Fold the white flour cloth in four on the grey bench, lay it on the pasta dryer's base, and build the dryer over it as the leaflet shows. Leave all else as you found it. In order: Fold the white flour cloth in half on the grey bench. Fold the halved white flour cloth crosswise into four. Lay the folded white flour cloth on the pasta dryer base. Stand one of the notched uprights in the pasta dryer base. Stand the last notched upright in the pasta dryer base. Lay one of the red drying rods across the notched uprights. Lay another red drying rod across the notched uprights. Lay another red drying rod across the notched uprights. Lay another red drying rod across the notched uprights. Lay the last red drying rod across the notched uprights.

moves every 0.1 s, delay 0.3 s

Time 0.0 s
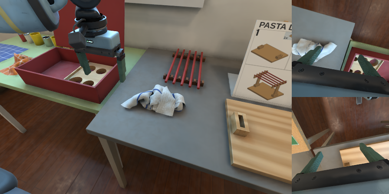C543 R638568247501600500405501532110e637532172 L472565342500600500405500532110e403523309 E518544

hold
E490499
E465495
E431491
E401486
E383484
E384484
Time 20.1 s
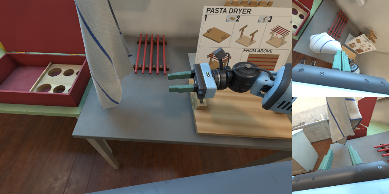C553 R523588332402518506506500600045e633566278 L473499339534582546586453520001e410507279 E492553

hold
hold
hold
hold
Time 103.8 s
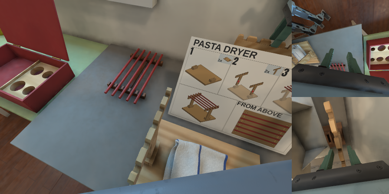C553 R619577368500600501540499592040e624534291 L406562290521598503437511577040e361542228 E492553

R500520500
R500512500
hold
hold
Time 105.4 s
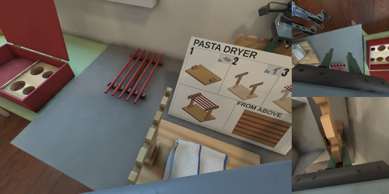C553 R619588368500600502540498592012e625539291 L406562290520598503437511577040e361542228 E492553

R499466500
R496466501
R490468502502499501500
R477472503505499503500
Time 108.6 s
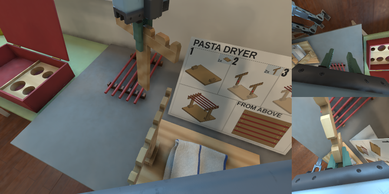C553 R502557335500600500578500563012e573518309 L406562291520598503437511577040e361542228 E492553

B497504483
B496505473
B494507463
B493509455
B491511448
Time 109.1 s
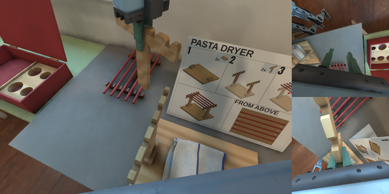C553 R502557335500600500578500563012e574518308 L406562291520598503437511577040e361542230 E492553

B490513441
B490514436
B489515430
B488515426
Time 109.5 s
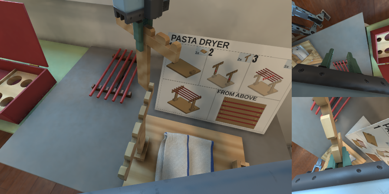C553 R502557335500600500578500563012e575518307 L406562291520598503437511577040e361542231 E492553

B487516421
B487517419
B487517419
B487517418
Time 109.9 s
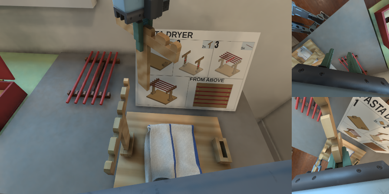C553 R502557335500600500578500563012e576518306 L406562291521598503437511577040e361542232 E492553

B487518418
B488517421
B488516425
B489515429
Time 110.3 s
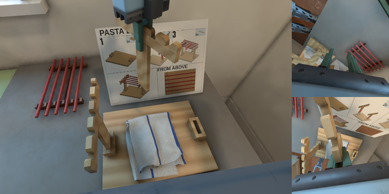C553 R502557335500600500578500563012e575518306 L406562291521598503437511577040e361542232 E492553

B490514434
B490513439
B491511446
B492509453
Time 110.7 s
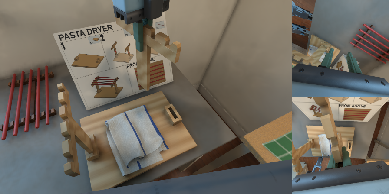C553 R502557335500600500578500563012e575518307 L406562291520598503437511577040e361542231 E492553

B494508462
B495506470
B497504479
B498502489
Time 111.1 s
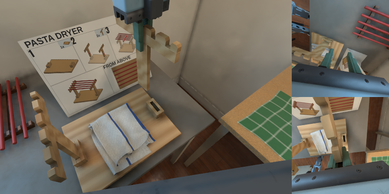C553 R502557335500600500578500563012e574518308 L406562291520598503437511577040e361542230 E492553

hold
hold
hold
hold
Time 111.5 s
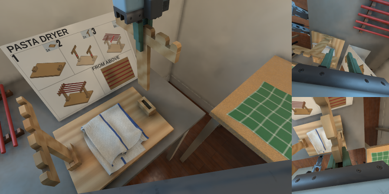C553 R502557335500600500578500563012e573518309 L406562290520598503437511577040e361542228 E492553

R503513496
R505526493501500500500
R506531493
R505530494501501501500
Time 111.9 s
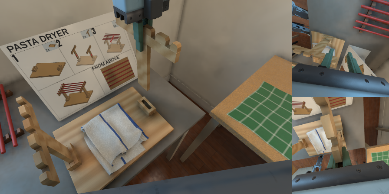C553 R503559334500600500578500563012e574519309 L406562291521598503437511577040e361542228 E492553

R503527496
R501522498500500500500
R500512500
hold
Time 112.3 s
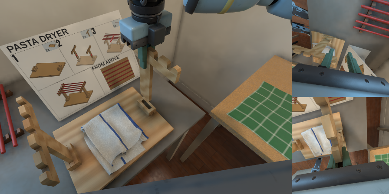C553 R505572332499600502578500562012e579525311 L406562291521598503437511577040e361542228 E492553

hold
hold
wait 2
R501502499
R501504499
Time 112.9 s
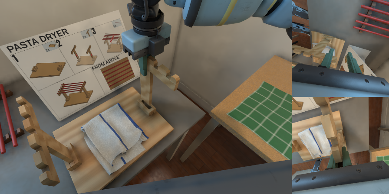C553 R505575332499600501578500562012e579526311 L406562291520598503437511577040e361542228 E492553

R501505499
R500505499
R500506499
R500506500
R500505500
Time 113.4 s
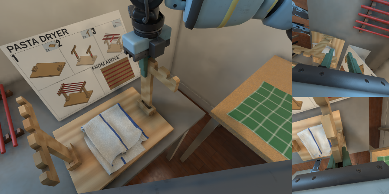C553 R505577331499600501578500562012e579528311 L406562291520598503437511577040e361542228 E492553

R500505500
R500505499
R500506500
R500506500
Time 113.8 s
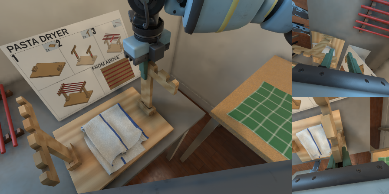C553 R505580331499600501578499562012e579529311 L406562291520598503437511577040e361542228 E492553

R500505500
R500505500
R500505500
R500505500
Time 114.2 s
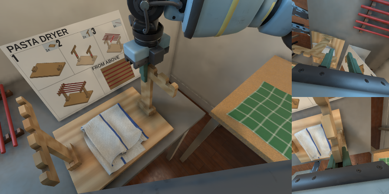C553 R505582331500600501578500562012e580530312 L406562291520598503437511577040e361542228 E492553

R500505500
R500506500
R500506499
R500505499
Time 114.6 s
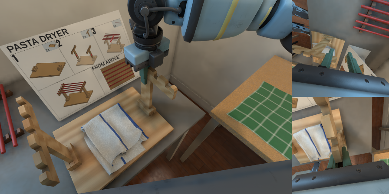C553 R505585331499600501578499562012e580531312 L406562291520598503437511577040e361542228 E492553

R500505500
R500506500
R500500500
hold
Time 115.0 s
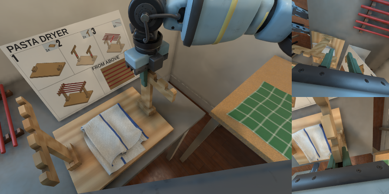C553 R505587331500600501578499562012e580532312 L406562291520598503437511577040e361542228 E492553

hold
hold
hold
hold
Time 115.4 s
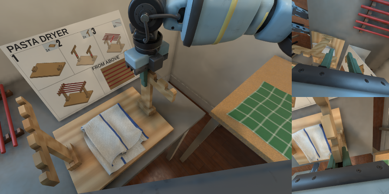C553 R505587331500600501578500562012e580532312 L406562290521598503437511577040e361542228 E492553

E504500
E523498
E555496
E588493
E611492
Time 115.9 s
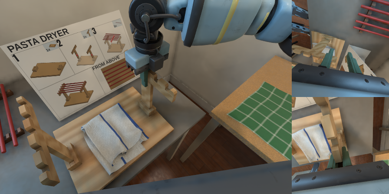C553 R507587331500600501580499561012e581532310 L408562293521598502439511578040e361542232 E493553

E616491
E601492
E569495
hold
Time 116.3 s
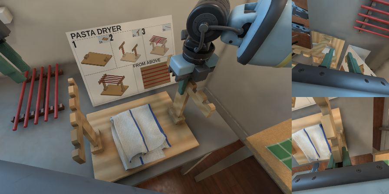C551 R546587321500600502597499523012e605533272 L439563326520598494475511596040e372542289 E517551

hold
hold
hold
hold
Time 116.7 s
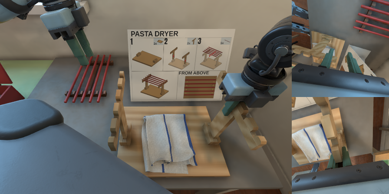C550 R565588309501600501600499500012e611533247 L463563339518598489499511599040e389543318 E531550

hold
R500500500500500500528 L500500500500500500486
hold
hold
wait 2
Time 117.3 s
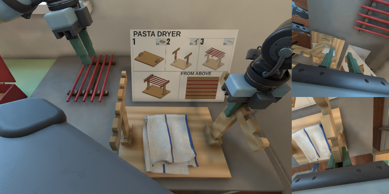C550 R565588308501600501600499499023e612533247 L463563339518598489499511599032e389543319 E531550

R501488500
R501471500
R502454498
R504446495
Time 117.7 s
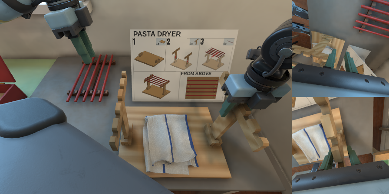C550 R565587308501600501600499499040e611532246 L463563339518598489499511599026e389543319 E531550

R513455485500500501500 L498507512500490501500
R524476473501500503500 L495516529499477503500
R534492463502500504500 L493522540499469505500
R539498457502500504500e534506447 L493524543499466506500
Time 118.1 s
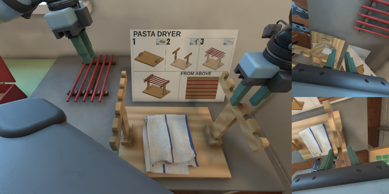C550 R567567307500600502600500499040e612523243 L463563339518598490498511599026e389543319 E531550

R539500455501500504500e530507444 L492524543499466506500
R538500455501500504500 L491524542499466505500
R538499455502500504500 L491524542500465505500
R539500455502500504500 L492524543500465506500
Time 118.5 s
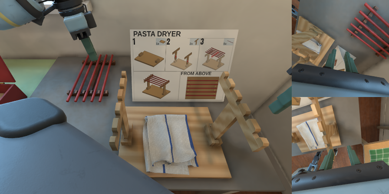C550 R581564290495600505600505500040e626525221 L460572356514599495453512588026e391545321 E531550

R539500455501500504500 L492524543500466506500e518503512
R538500456501500504500 L492524542500466505500e519501512
R536499459502500504500 L492522539500468505500e521504512
R532499462501500503500 L492520535500471505500e523506512
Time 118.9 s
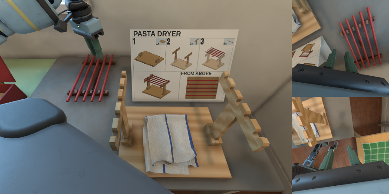C550 R598563270489599508599512500040e633532195 L456583374508600499415508553026e398547325 E531550

R525499471501500502500 L495515528500478503500e519504509
R516500482500500502500 L497510519500485502500
R508501491 L498505510501492502500
R503500497500500500500 L499501504501497501500
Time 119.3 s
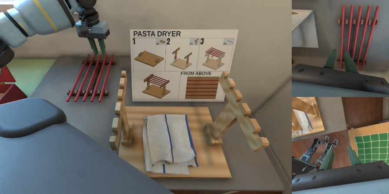C550 R613563253483598511599517500040e633537175 L453592390502600500401502510026e407549330 E531550

hold
hold
L501513499
L500527499
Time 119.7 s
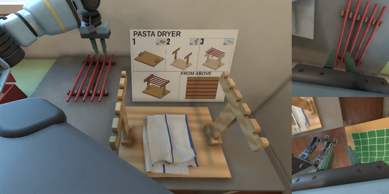C550 R616564249482598511598518500040e632537172 L452594394500600500400500500026e409549331 E531550

L500537500
L500539500
L501539499500501500500
L500535499
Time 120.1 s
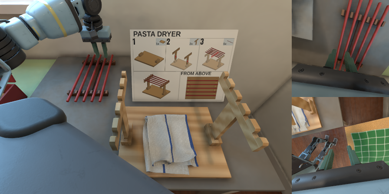C550 R616564250482598511598518500040e632537172 L452601394500600500400500500026e409553331 E531550

L500530500
L500526500
L500523500e502505500
L500520500
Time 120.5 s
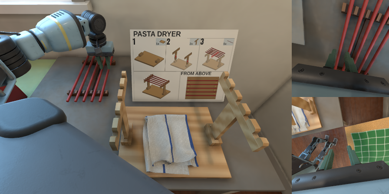C550 R616564250482598511598518500040e632537172 L453617394500600500400500501026e409559330 E531550

L500511500
R500499500 L500504500
hold
R500500500
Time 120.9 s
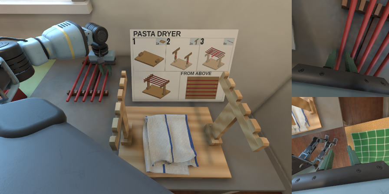C550 R616563249482598511598518500040e632537172 L453626394500600500400500501026e410561330 E531550

L500500500500500500474
hold
hold
hold
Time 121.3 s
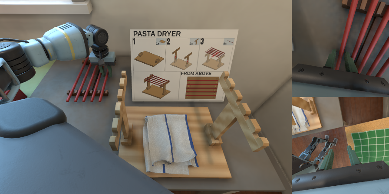C550 R616563250482598511598518500040e632537172 L453627394500600500400500501026e410561330 E531550

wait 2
L500497500
L500484500
L502469499
L506454493500503499500
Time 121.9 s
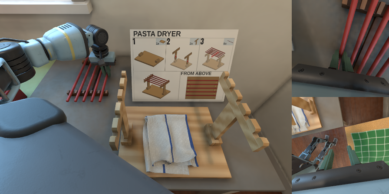C550 R616563250482598511598518500040e632537172 L453627394500600500400500501011e410561330 E531550

L510447485500507500500
L515444479500510500500
L518446476499511500500e496479500
L520446474499511500500e500481501
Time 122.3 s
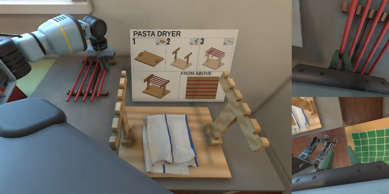C550 R616563250482598511598518500040e632537172 L454612391501600500400501504011e407555330 E531550

L520445474499512500500e503483502
L520446474499512500500e506483503
L520446474499512500500e509479504
L522446473500512500500e509468503
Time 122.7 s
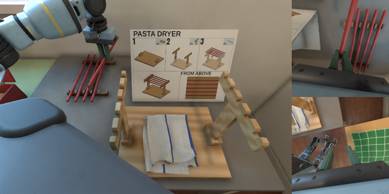C550 R616564250482598511598518500040e632537172 L462588381500600501402500520011e406548330 E531550

Re500502500 L523450473500513500500e510461501
L530463470500519500500e515463501
L539477468499525500500e520469502
L547493466499529500500e525482505
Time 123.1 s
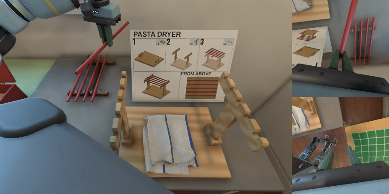C550 R616563250482598511598518500040e632538172 L471565369500600501407500538011e410535331 E531550

L551501466500531499500e532491508
L552505466500532500500e535495508
Re499497499 L553505465500533500500e542496508
L553505465500533499500e543497506
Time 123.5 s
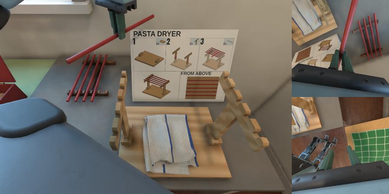C550 R616563250482598511598518500040e632538173 L488557356500600500428500570011e421526333 E531550

L552506465500533499500e545499504
L546508469499530500500e543501502
L540510474499526500500e537503500
L525517484500516499500e523505500
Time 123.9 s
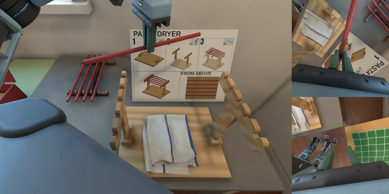C550 R616563250482598511598518500040e632537172 L511559341500600501470500595011e439524336 E531550

L511522492
L503514498
hold
hold
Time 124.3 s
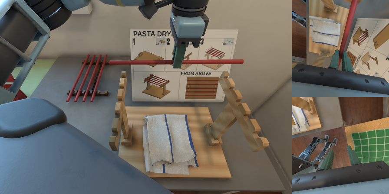C550 R616563250482598511598518500040e632537172 L525565331500600500501500600011e450526336 E531550

hold
L499508499
L499516499500500501500
L499520500
